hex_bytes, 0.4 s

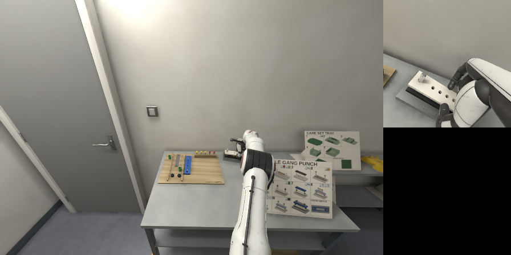R 387 701 857, -6 100 2, 24 0 97, 24, tips 23 35 155, 24 97 157, 9 64 89, -15 61 80, -31 59 72. Base. Camera 756, 0 46 89, 100 0 0

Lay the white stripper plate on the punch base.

7F17FF8BB800800800EE4800800800800800800800800800800800800800800800800800800
